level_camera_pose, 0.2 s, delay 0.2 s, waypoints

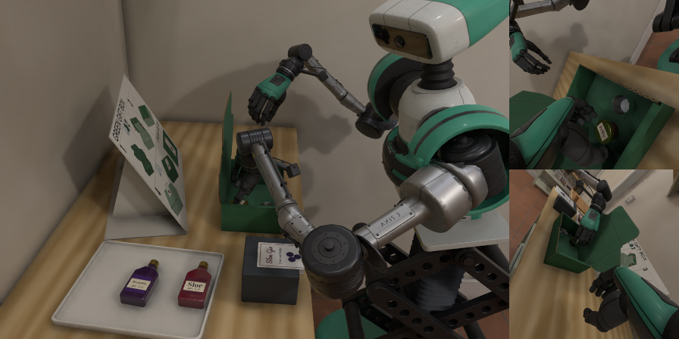R 53 528 1252, -27 96 1, -52 -14 -84, 30, tips 15 25 124, 21 69 125, 4 70 125, -12 70 122, -28 72 109. L -8 611 959, -36 93 1, -31 -10 -95, 56, tips 15 -11 124, 21 -82 125, 4 -82 125, -13 -83 122, -28 -85 109. Base. Camera 671, 2 49 87, 100 -4 0
R513632563473596501448486416030t500500500i500500500m500500500r500500500l500500500 L498653490464593501469490405056t500500500i500500500m500500500r500500500l500500500 B500500500

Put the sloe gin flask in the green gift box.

R513632563473596501447487416030i500500501m500499500 L503640477466594498487493401069t501506500i500494500m500494500r500493500l501494499 B500501500
